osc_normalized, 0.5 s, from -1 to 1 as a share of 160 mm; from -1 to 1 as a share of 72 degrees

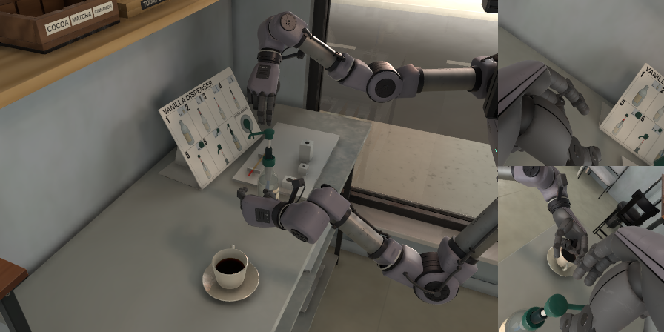R 645 20 1125, 0 0 -100, -3 100 0, 44, tips 15 17 124, 23 76 125, 5 77 125, -12 42 61, -27 39 55. L 635 181 983, 30 -89 -34, -94 -34 5, 24, tips 14 -19 125, 23 -73 125, 5 -43 74, -11 -40 66, -27 -37 59. Base. Camera 389 1059 1694, 24 -79 -57, -96 -29 0

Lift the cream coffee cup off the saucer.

[0.000, 0.000, 0.000, 0.000, 0.000, 0.000, 0.03, 0.000, 0.000, 0.000, 0.000, 0.000, 0.000, 0.000, 0.000, 0.000, 0.001, -0.005, 0.022, 0.001, -0.005, 0.013, -0.033, 0.627, -0.274, 0.118, 0.054, 0.237, 0.49, 0.000, 0.000, 0.000, 0.000, 0.000, 0.000, 0.000, 0.000, 0.000, 0.000, 0.000, 0.000, 0.000, 0.000, 0.000, 0.000, 0.000, 0.000]
